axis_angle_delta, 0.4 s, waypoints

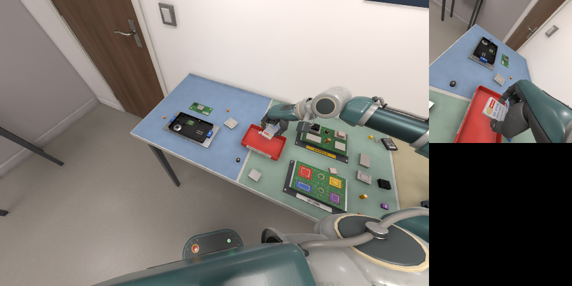R 445 -301 112, 1 1 -100, 79 62 1, 22, tips 15 21 125, 15 72 125, 6 45 63, -10 43 56, -22 42 51. Base. Head -11 57. Camera 121 -19 586, 54 -10 -84, -19 -98 0

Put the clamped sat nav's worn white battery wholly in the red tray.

position: 0.0 0.0 -0.9; rotation: -0.89 -0.45 0.04 0.2; gripper: 0.7; thumb: 0.1 0.9 -0.2; index: 0.1 -0.9 -0.2; middle: 0.0 0.0 0.0; ring: 0.0 0.0 0.0; little: 0.1 -0.1 0.1
base: 0.0 0.0 0.0
